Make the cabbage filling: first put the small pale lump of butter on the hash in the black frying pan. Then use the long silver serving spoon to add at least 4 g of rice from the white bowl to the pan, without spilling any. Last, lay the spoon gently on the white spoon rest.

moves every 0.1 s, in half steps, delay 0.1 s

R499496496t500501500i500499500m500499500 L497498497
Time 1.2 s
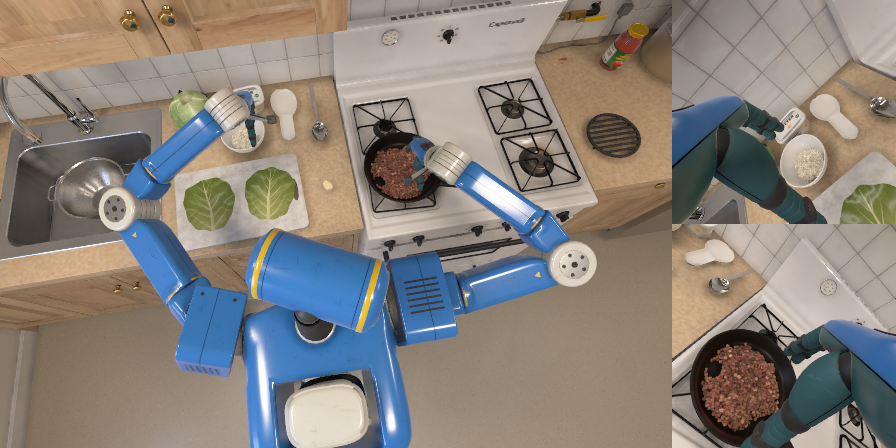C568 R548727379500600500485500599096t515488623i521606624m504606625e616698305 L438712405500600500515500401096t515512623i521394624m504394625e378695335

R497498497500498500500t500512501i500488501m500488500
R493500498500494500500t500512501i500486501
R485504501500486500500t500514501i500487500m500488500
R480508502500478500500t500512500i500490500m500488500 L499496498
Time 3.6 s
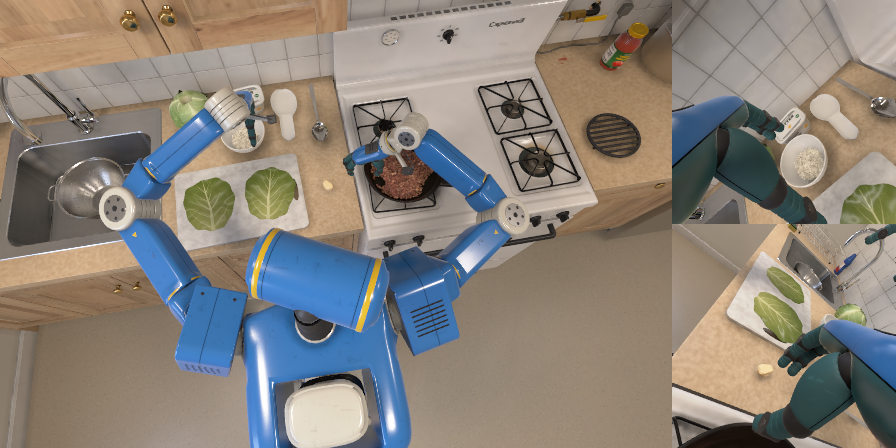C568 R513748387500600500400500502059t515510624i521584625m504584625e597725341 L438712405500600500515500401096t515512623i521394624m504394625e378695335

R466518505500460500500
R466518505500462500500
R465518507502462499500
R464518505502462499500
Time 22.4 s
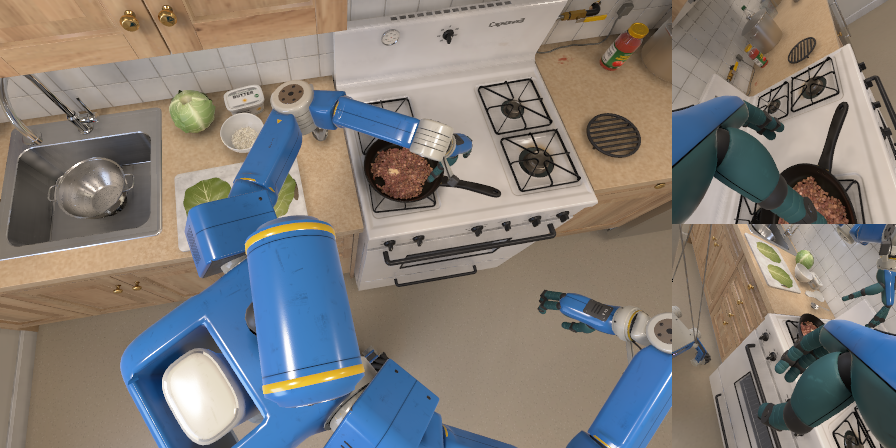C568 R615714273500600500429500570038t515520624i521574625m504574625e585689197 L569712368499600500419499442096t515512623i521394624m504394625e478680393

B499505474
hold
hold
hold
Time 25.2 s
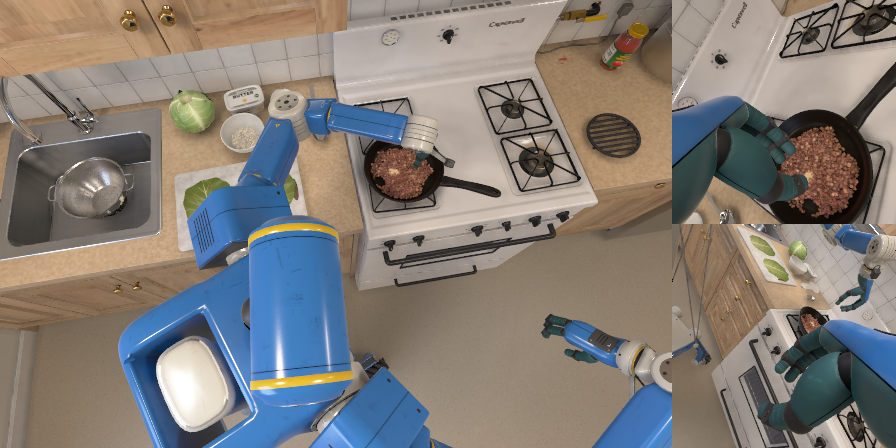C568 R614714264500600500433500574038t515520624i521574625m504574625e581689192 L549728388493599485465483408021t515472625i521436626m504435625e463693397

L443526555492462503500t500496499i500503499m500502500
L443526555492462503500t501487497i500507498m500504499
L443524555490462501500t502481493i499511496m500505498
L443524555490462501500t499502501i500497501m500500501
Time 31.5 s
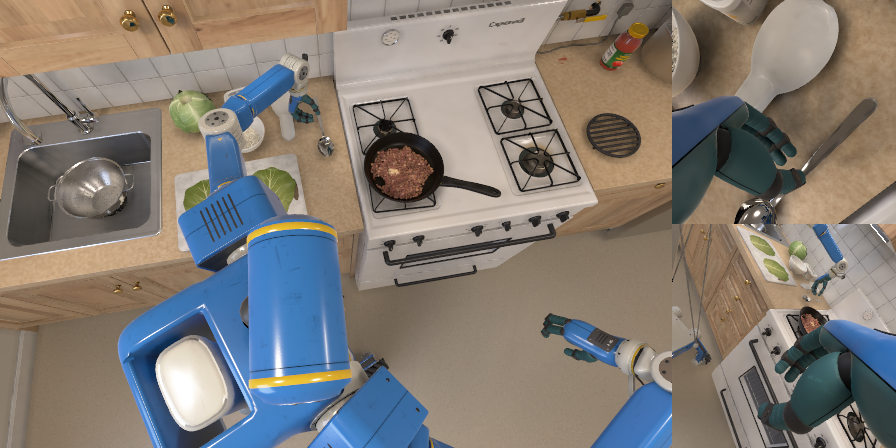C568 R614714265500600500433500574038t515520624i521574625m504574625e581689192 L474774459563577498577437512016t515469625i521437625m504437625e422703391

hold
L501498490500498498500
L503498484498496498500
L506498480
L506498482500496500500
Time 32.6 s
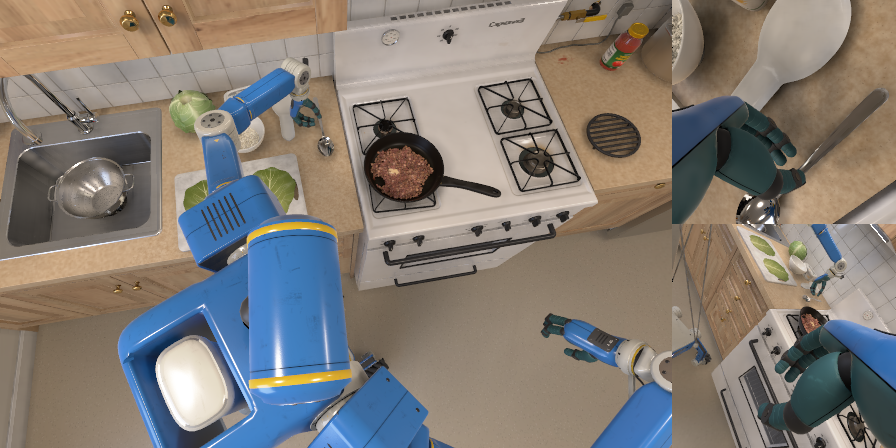C568 R614714265500600500433500574038t515520624i521574625m504574625e581689192 L475775455564577500576437515016t515469625i521437625m504437625e419703390

L506504499
L510510499
L512514499
L512514497
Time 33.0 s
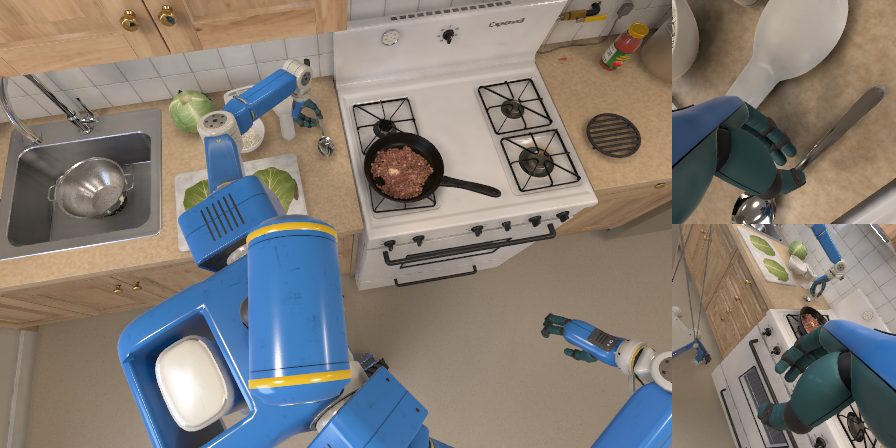C568 R614714265500600500433500574038t515520624i521574625m504574625e581689192 L477777455564577500576437515016t515469625i521437625m504437625e421705391

L512510497
L510508499
L508508497
L506506497
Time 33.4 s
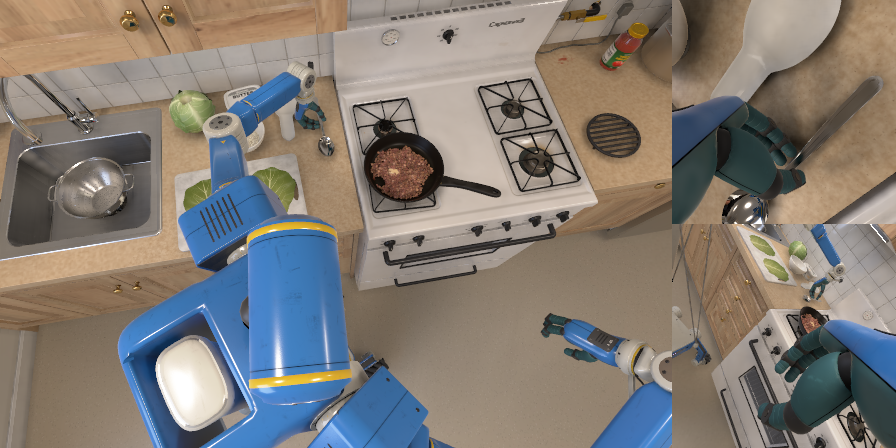C568 R614714265500600500433500574038t515520624i521574625m504574625e581689192 L480780455564577500576437515016t515469625i521437625m504437625e424707391

L504502498
hold
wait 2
L498498496t500494500i500505500m500505500
L498500498
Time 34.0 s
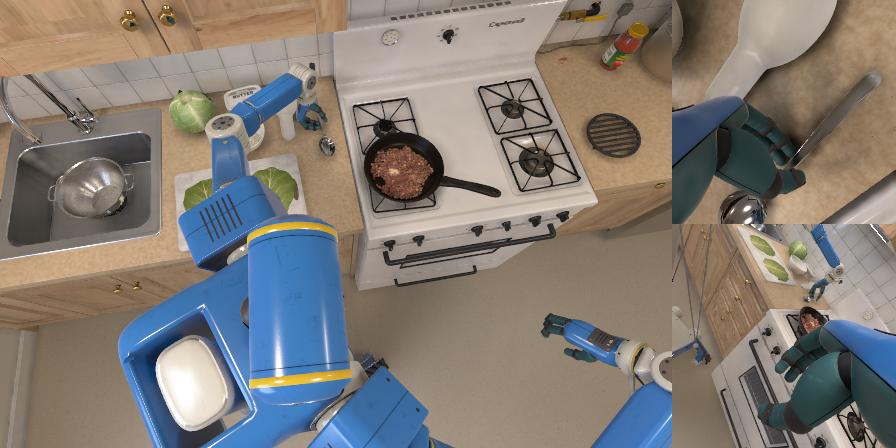C568 R614714265500600500433500574038t515520624i521574625m504574625e581689192 L480781455564577500576437515016t515469625i521438625m504437626e425708391

L498502498t500494500i500506500m500506500
Lt500495500i500506500m500506500
L500500498t500495500i500506500m500506500
L500500498t499500500i500504500m500506500
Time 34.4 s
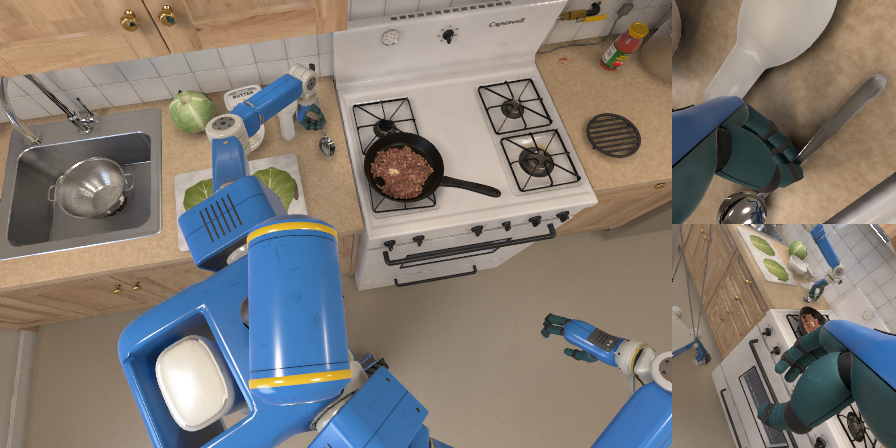C568 R614714265500600500433500574038t515520624i521574625m504574625e581689192 L480781455564577500576437515002t516462625i521444626m504445626e425708391

Lt501486495i499509496m500503498
Lt503472487i499517492m500506495
Lt505462479i498522487m501509493
Lt505465480m501510494
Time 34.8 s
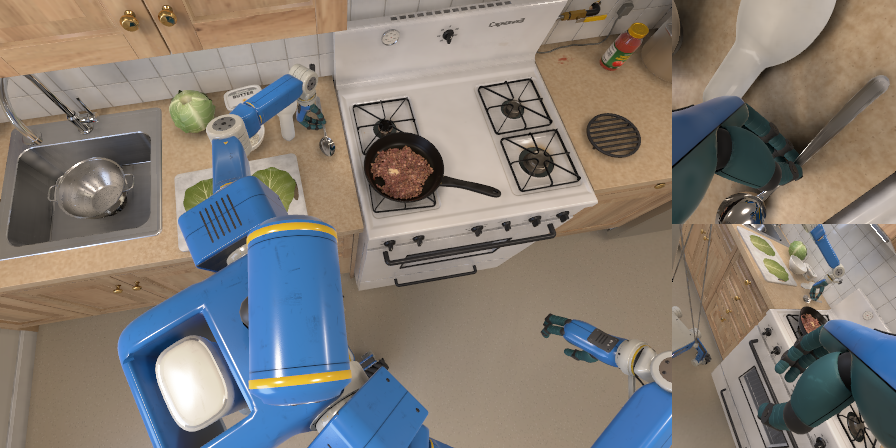C568 R614714264500600500433500574038t515520624i521574625m504574625e581689192 L481782455564577500576437515000t516460624i523447625m504447625e425708391

L496500498t504465481i496523488m501511495
Lm500511494
hold
hold
L494500495500500496500
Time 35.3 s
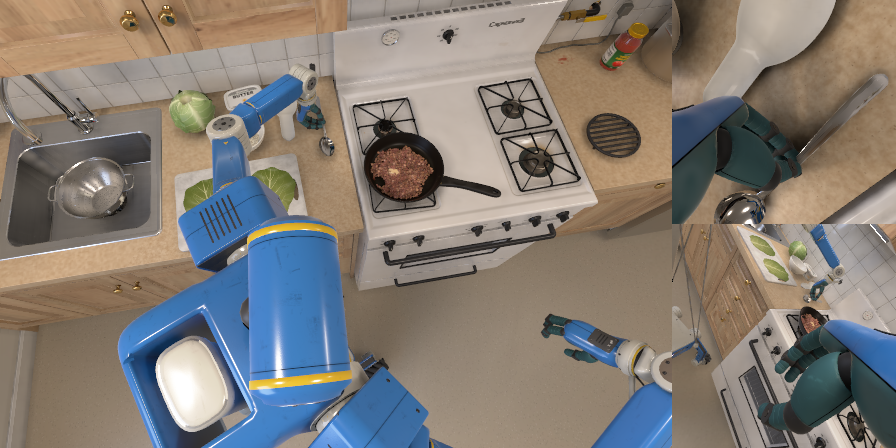C568 R614714264500600500433500574038t515520624i521574625m504574625e581689192 L481781455564577500576436515000t516459624i521447625m505447625e425708391

L492498495499500490500
L491496493500498478500
L487492491499498468500
L485486487499498462500
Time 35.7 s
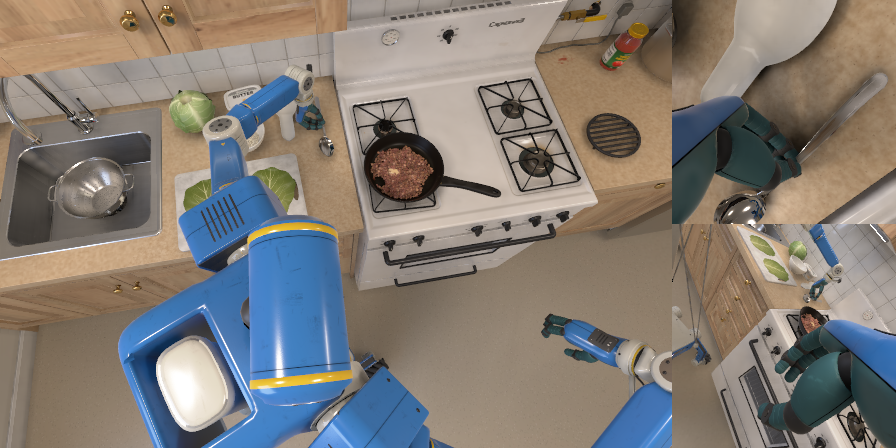C568 R614714265500600500433500574038t515520624i521574625m504574625e581689192 L480781455572570501569429516000t516459624i521447625m505447625e419709388

L481480484499498462500
L474474478499496462500
L466464473499496462500
L457456466501494466500
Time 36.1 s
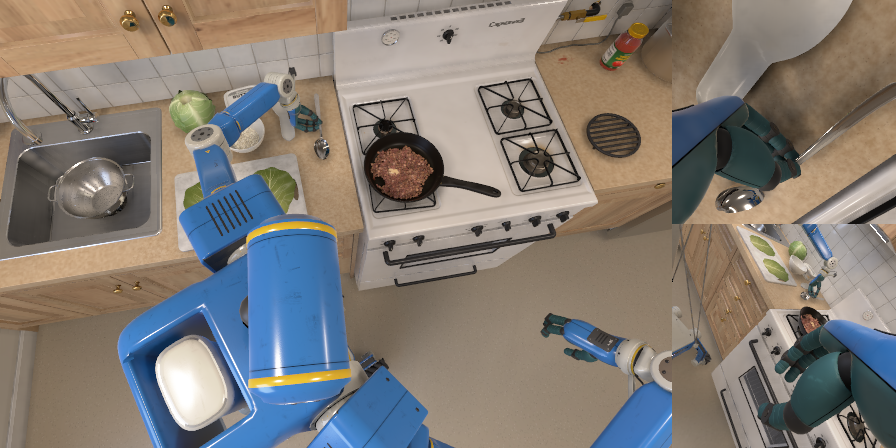C568 R614714265500600500433500574038t515520624i521574625m504574625e581689192 L476777451587548502547414517000t515459624i521448625m505446625e407711381

L449450463503494470500
L439446464508492477500
L435442468512492483500
L430440478519490494500
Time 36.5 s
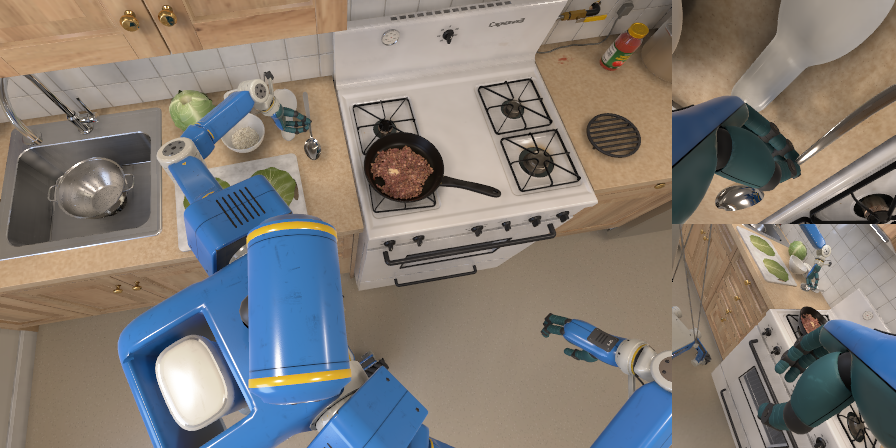C568 R614714265500600500433500574038t515520624i521574625m504574625e581689192 L464765444595530509528405515000t515459624i521449625m505446625e390708369

L427438489526488500500
L426440499532484505500
L423438503534484507500t507465481i498521489m500512494
L423440505535484509500
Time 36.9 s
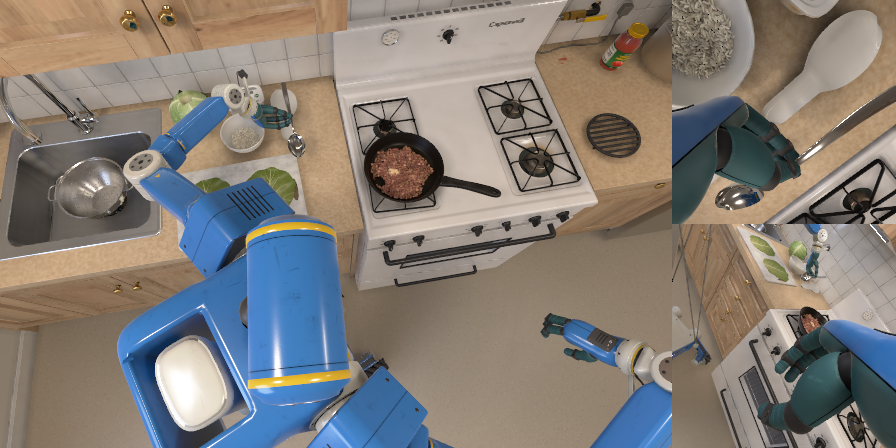C568 R614714265500600500433500574038t515520624i521574625m504574625e581689193 L451755444593529523530405500000t515459624i521449625m505446625e377701357

L423442507535484511500e464498436
L425448507533482513500e476528434
L423452507533482513500e486546432
L423456507533482515500e496552437
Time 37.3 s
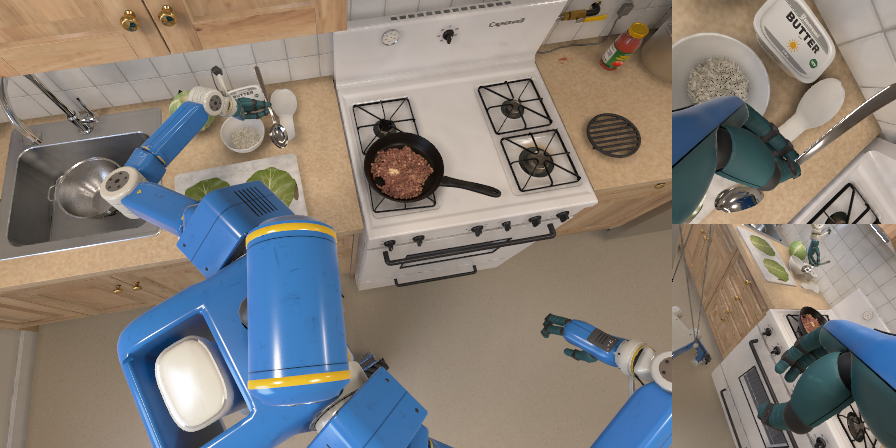C568 R614714265500600500433500574038t515520624i521574625m504574625e581689193 L435744447587530540539410482000t515459624i521448625m504447625e372704343

L425460507533482515500e503554444
L425462505533482517500e500538450
L425466505530482519500e498524454
L423472507530482519500e508536459
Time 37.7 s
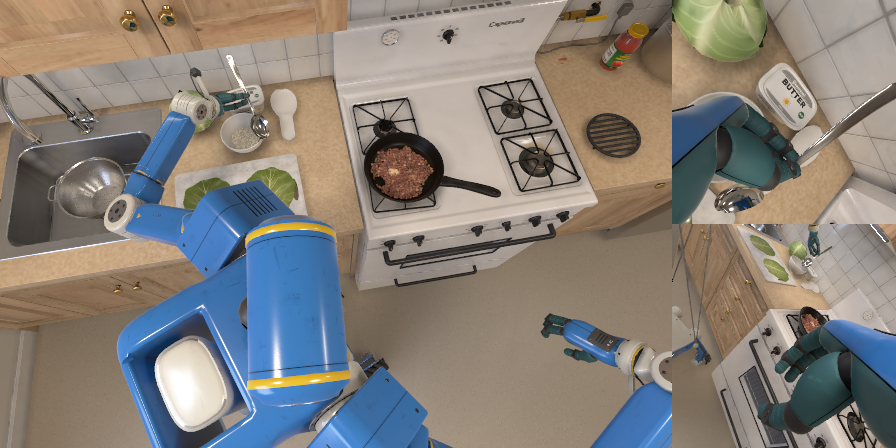C568 R614714265500600500433500574038t515520624i521574625m504574625e581689193 L420736449577528557553421468000t515459624i521448625m504447625e371712333

L425480507530482519500e516546461
L427494507530484519500
L433500506526484518500
L445504505521488516500
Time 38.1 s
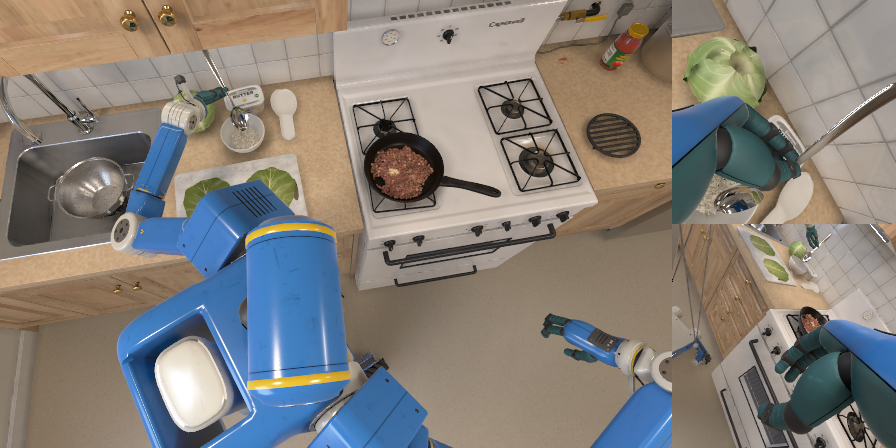C568 R614714265500600500433500574038t515520624i521574625m504574625e581689193 L404733451566525571566437460000t515459624i521448625m504447625e374720325

L464502503513492511500
L482502500508496505500
hold
hold
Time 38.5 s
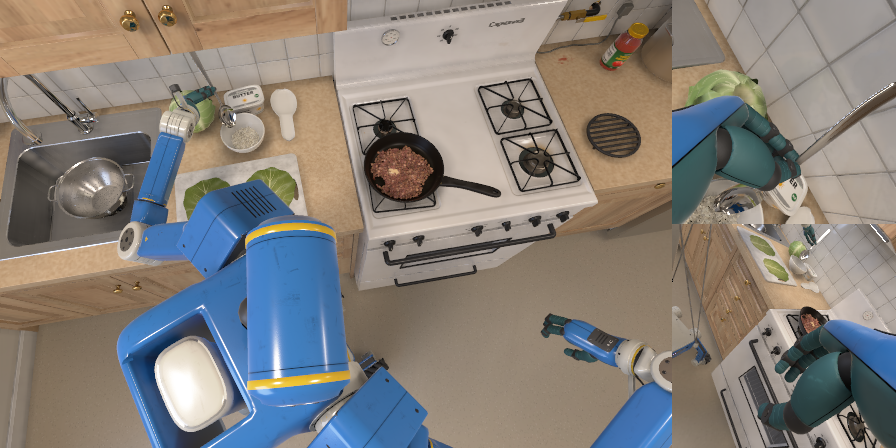C568 R614714265500600500433500574038t515520624i521574625m504574625e581689193 L398734452561523576573445458000t515459624i521448625m504447625e376722324

L500496498500498500500
hold
hold
hold
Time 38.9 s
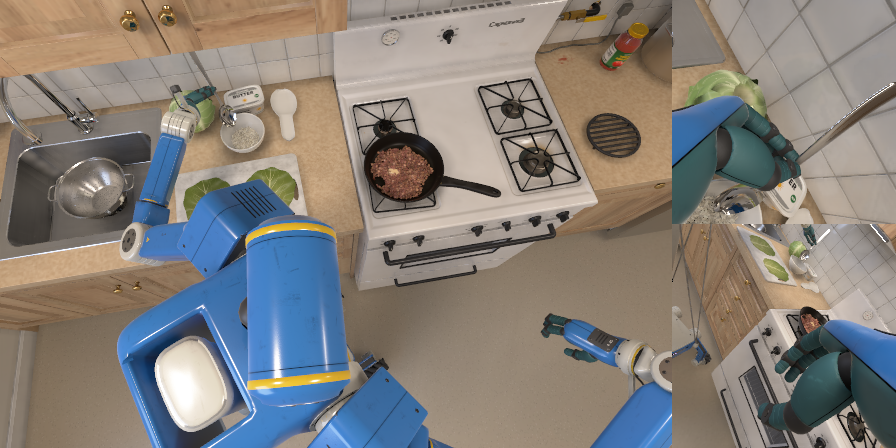C568 R614714265500600500433500574038t515520624i521574625m504574625e581689193 L398734452560523577573445459000t515459624i521448625m504447625e376723324

L498510496502502500500
L502524496506502501500
L504540496510504501500
L508548497512504503500
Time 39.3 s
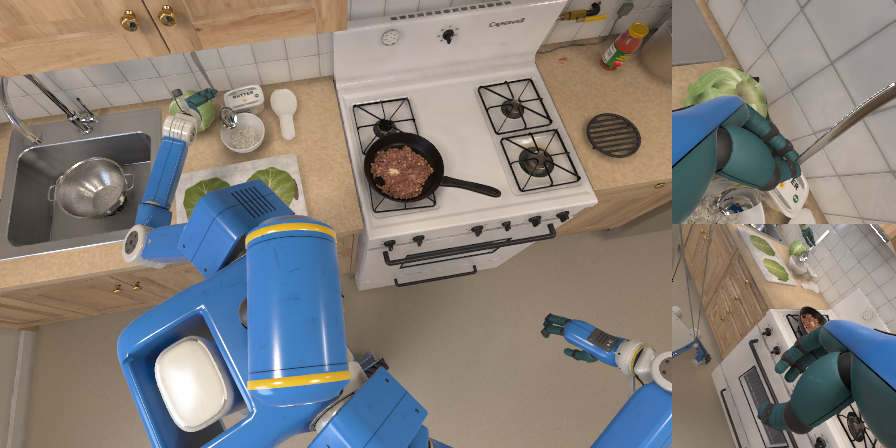C568 R614714265500600500433500574038t515520624i521574625m504574625e581689193 L399739452561520577573447456000t515459624i521448625m504447625e378726322

L509552495512504503500
L509548493510502503500e519524488
L505538492e513516491
L505530488e513516489
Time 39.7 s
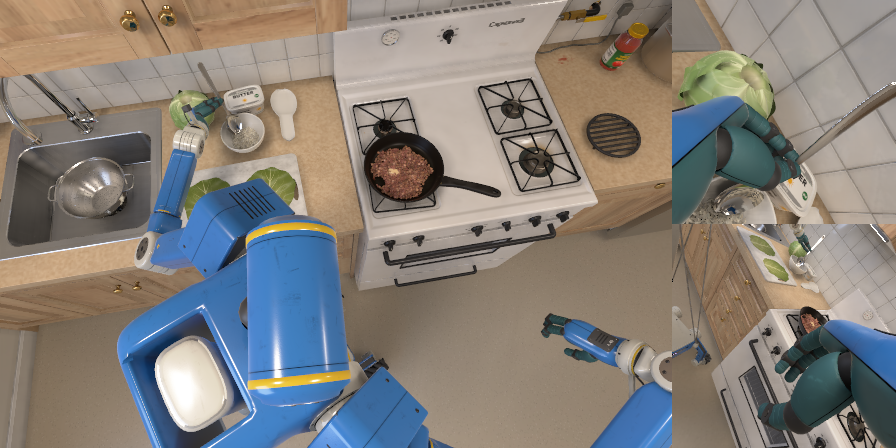C568 R614714265500600500433500574038t515520624i521574625m504574625e581689193 L401749451562517577573452452000t515459624i521448625m504447625e382731320

L516518477502500502500
L525512464504500504500
L532506461500502500500
L527504464494502495500
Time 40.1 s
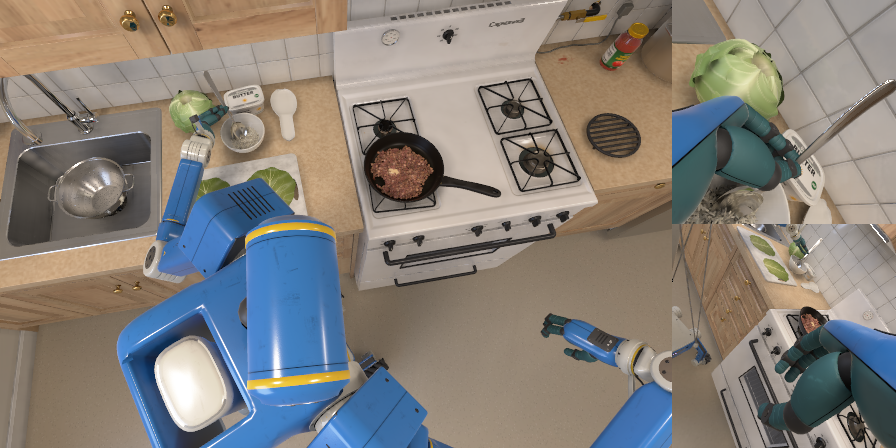C568 R614714265500600500433500574038t515520624i521574625m504574625e581689193 L405752446562517577573453451000t515459624i521448625m504448624e386736314

L516504475487500489500
L503508490479500484500
L493506507474500480500
L487510515470502475500e458452538
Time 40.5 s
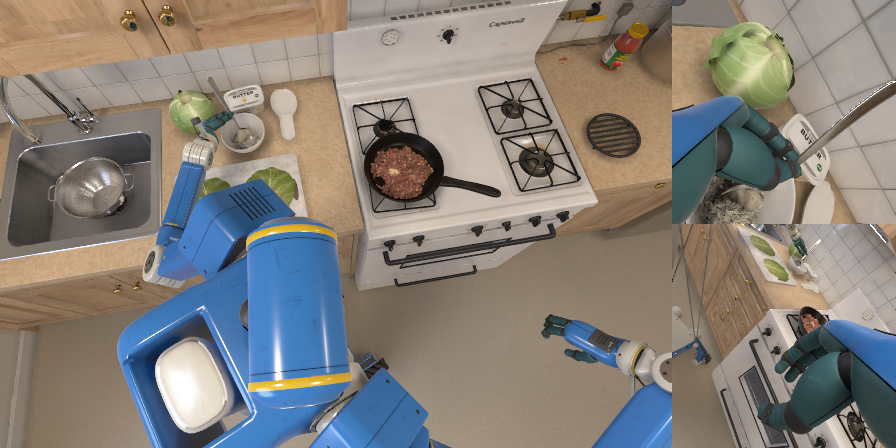C568 R614714264500600500433500574038t515520624i521574625m504574625e581689193 L407753443564519575568440457000t515459624i521449625m504447625e384733315

L482514516468500473500t507464480e460450543
L483514515468500475500
L485512513468500475500
L487508515470500475500
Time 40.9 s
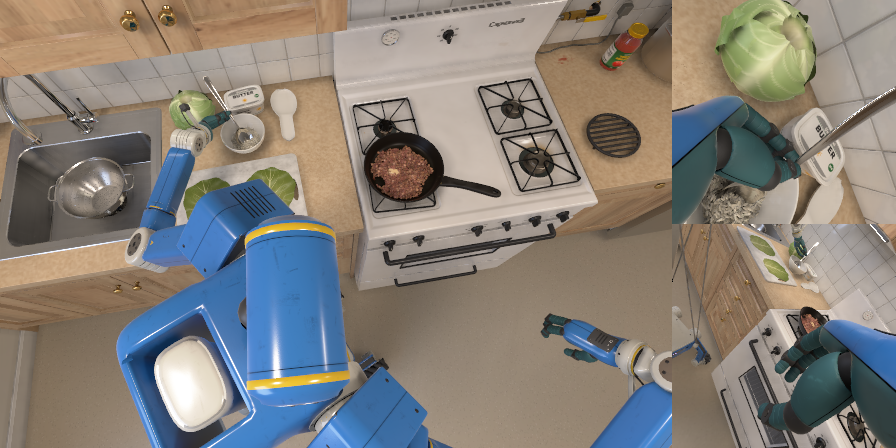C568 R614714265500600500433500574038t515520624i521574625m504574625e581689193 L404757447568523570555421473000t515459624i521449625m504446625e377725323

L484498517476500480500
L484488519479500484500
L482482518481500484500
L482480518483500484500
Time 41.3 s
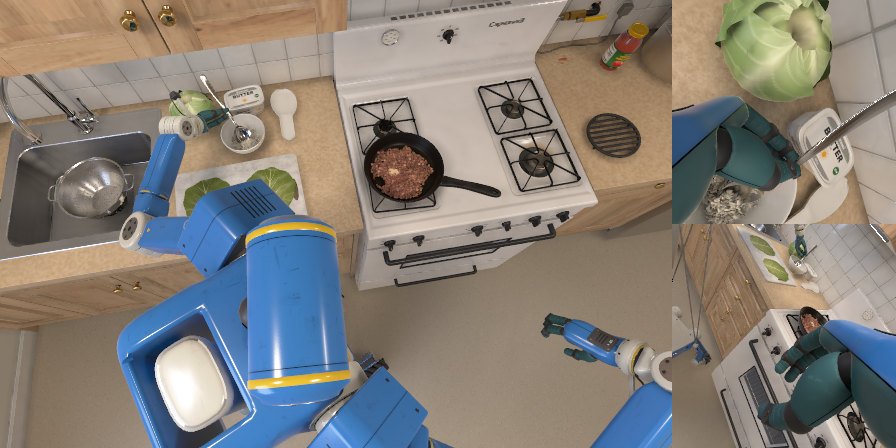C568 R614714265500600500433500574038t515520624i521574625m504574625e581689193 L401756451571525566544411486000t515459624i521449625m504446625e376720332

L482480516481500484500
L482478516478500482500
L485478515476500480500
L487478511476500480500
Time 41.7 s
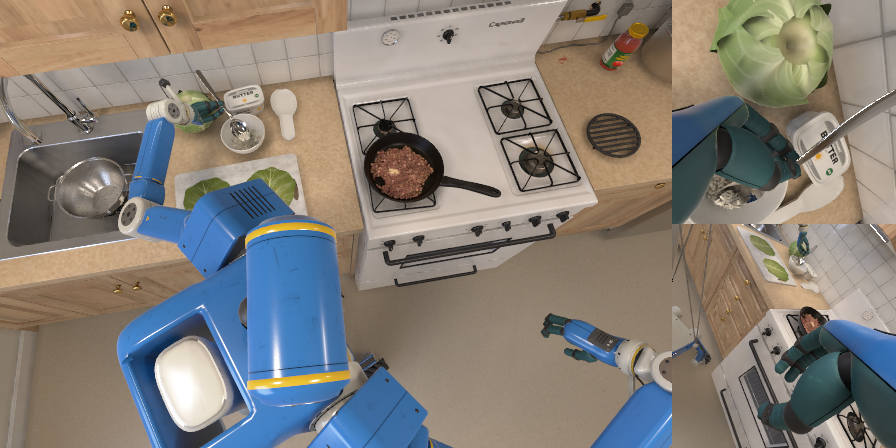C568 R614714265500600500433500574038t515520624i521574625m504574625e581689193 L398753454574525562532405500000t515459624i521449625m504446625e376716340

L489478509474500480500
L489480507472500477500
L493482507472500477500
L494486503472500477500
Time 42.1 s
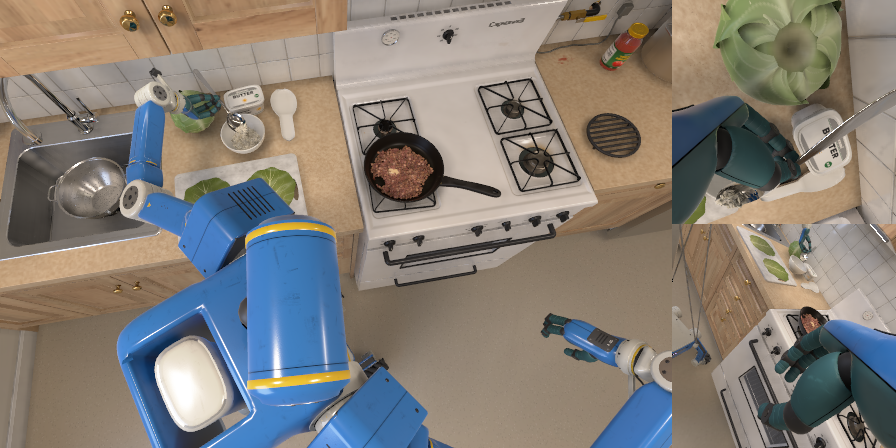C568 R614714265500600500433500574038t515520624i521574625m504574625e581689193 L397749456578525557517403518000t515459624i521449625m504446625e378712350

L498488502470500475500
L498492498470498475500
L500492496470498475500
L503492492470500475500t509464480i498519490
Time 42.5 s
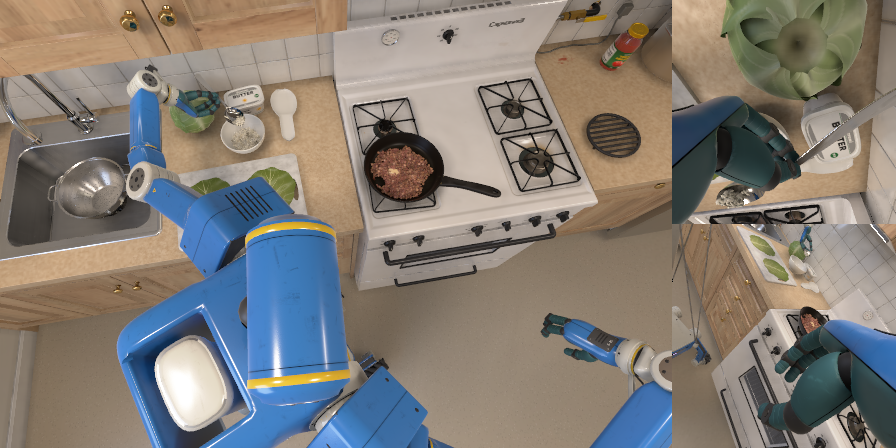C568 R614714265500600500433500574038t515520624i521574625m504574625e581689193 L397748456582522553500407538000t515459624i521449625m504446625e382708360

L505490492474500480500
L505492492481500484500
hold
L501496494496500498500
